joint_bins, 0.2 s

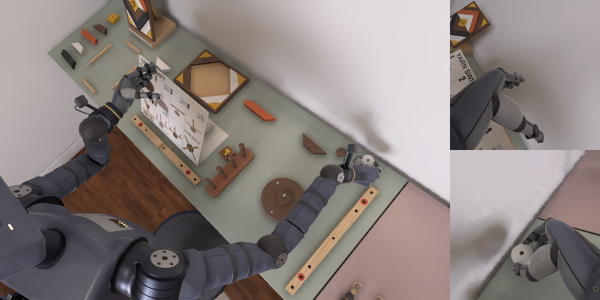R joints 28 39 -5 54 -7 -45 115, 632 -668 48, 71 -10 -70, -14 -99 0, 23, tips 15 19 124, 15 71 125, 6 44 67, -10 40 59, -21 40 54. L joints 38 13 -31 135 0 -80 117, 536 31 430, 59 -80 -9, -80 -60 3, 96, tips 15 12 123, 21 -106 124, 4 -106 125, -13 -107 122, -28 -104 102. Torso joints 702. Base. Camera 221 -431 1014, 28 28 -92, 36 -92 -17

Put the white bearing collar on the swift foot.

100 135 139 177 136 100 129 22 129 129 128 128 127 128 128 128 127 128 128 128 128 128 127 128 128 128 128 128 128 128 255 128 128 128 128 128 128 128 128 128 128 128 128 128 128 128 128 128 128 128
